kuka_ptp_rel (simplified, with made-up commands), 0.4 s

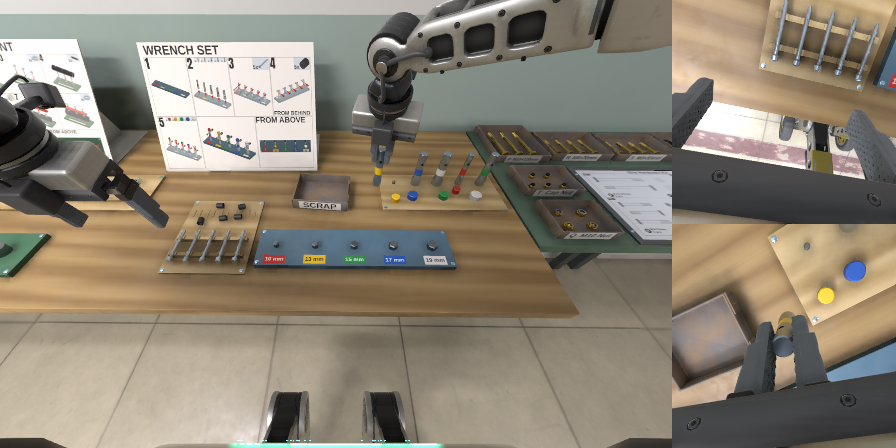R joints 113 16 -122 80 -78 66 -105, 554 -94 132, 25 -7 -96, -28 -96 0, 15. L joints 135 80 -124 130 -86 87 -133, 348 314 168, 17 0 -99, -1 -100 0, 110. Torso joints 361. Base. Head 0 50. Camera 117 0 430, 64 0 -77, 0 -100 0

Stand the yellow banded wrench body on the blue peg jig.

R: PTP_REL {A1 4.21, A2 -7.59, A3 1.90, A4 12.03, A5 -0.14, A6 -0.43, A7 18.25}
R: GRIP(0.0)
L: PTP_REL {A1 -0.07, A2 0.02, A3 -0.06, A4 0.02, A5 -0.10, A6 -0.08, A7 0.00}
